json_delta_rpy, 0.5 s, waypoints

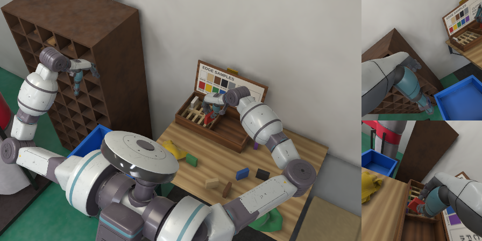R 754 71 168, 2 9 -100, 26 96 9, 13, tips 22 42 153, 30 75 154, 6 74 155. L 481 609 336, 0 0 -100, -100 0 0, 119, tips 21 14 152, 30 -130 154, 6 -130 154. Base. Camera -326 -427 1524, 54 34 -77, 52 -85 -1

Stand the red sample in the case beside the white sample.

{"right": {"position": {"x": 27.6, "y": 130.4, "z": -14.4}, "rotation": {"roll": 1.2, "pitch": -1.1, "yaw": 13.3}, "grip": 0.00, "thumb": {"thumb_x": 0.9, "thumb_y": 14.8, "thumb_z": -4.4}, "index": {"index_x": -0.3, "index_y": -9.8, "index_z": -3.0}, "middle": {"middle_x": 0.8, "middle_y": -5.4, "middle_z": -2.0}}, "left": {"position": {"x": -0.2, "y": 0.2, "z": -0.3}, "rotation": {"roll": -0.1, "pitch": 0.0, "yaw": 0.0}}, "base": {"forward": 0.1, "left": 0.0, "turn_left": 0.0}}
